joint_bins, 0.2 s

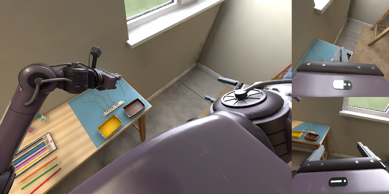R joints 45 127 -135 113 63 34 -113, 211 -514 226, 94 15 -32, 23 -95 21, 110. L joints 55 13 -53 100 -66 -32 -102, 488 -163 286, 31 -69 -66, -91 -41 -1, 3. Torso joints 791. Base. Camera 111 -45 691, 45 -32 -83, -58 -81 0

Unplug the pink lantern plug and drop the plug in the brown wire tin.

128 128 128 128 128 128 128 255 128 118 120 128 132 118 134 0 128 128 128 128
